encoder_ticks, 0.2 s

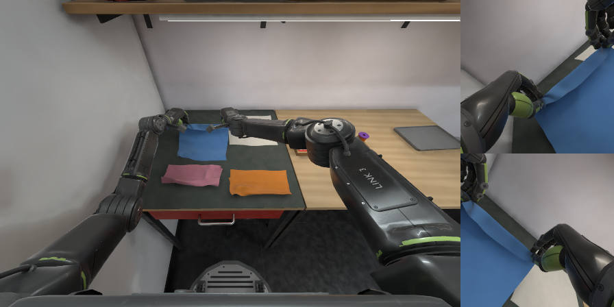R joints 83 4 -113 52 -158 31 -89, 726 26 920, 44 10 -89, 87 22 45, 0, tips 15 43 123, 22 55 125, 4 53 124, -12 49 122, -28 52 110. L joints 42 13 -10 65 32 -44 -15, 723 218 918, 42 -12 -90, -87 22 -44, 0, tips 16 -44 122, 21 -59 125, 4 -57 124, -13 -55 122, -28 -56 109. Torso joints 448. Base. Head 0 49. Camera 104 1 1414, 66 0 -75, 0 -100 0
2994,2089,760,2642,255,2403,1036,0,15,43,123,22,55,125,4,53,124,-12,49,122,-28,52,110,2528,2200,1933,2789,2409,1549,1874,0,16,-44,122,21,-59,125,4,-57,124,-13,-55,122,-28,-56,109,448,0,0,2048,2047,2602

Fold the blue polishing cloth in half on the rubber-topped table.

2992,2084,759,2630,257,2397,1033,0,16,52,120,21,47,122,4,53,123,-12,49,122,-28,51,110,2530,2198,1932,2782,2409,1555,1871,0,17,-50,119,20,-53,123,4,-56,124,-13,-55,122,-28,-56,109,448,0,0,2048,2047,2602
